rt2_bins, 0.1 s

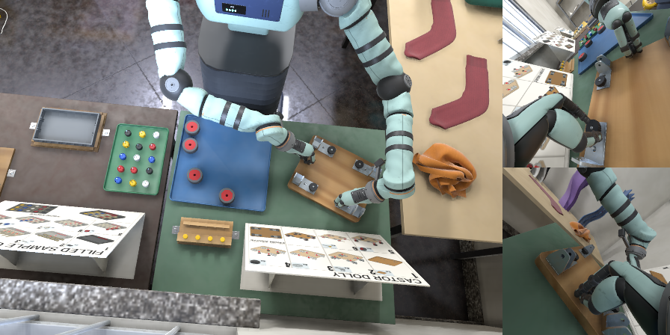R 422 246 26, 6 26 -96, 20 94 27, 0, tips 11 40 100, 20 38 104, 2 41 104. L 554 369 37, 0 0 -100, -39 92 0, 9, tips 16 -24 104, 12 -55 105, 6 -36 54. Base. Camera 841 56 1065, -33 2 -94, -13 99 6

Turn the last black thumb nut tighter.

0 128 128 128 128 128 128 255 128 128 128 128 128 128 128 128 128 128 128 128 127 128 100 255 128 134 129 128 122 129 128 128 128 128 128 128
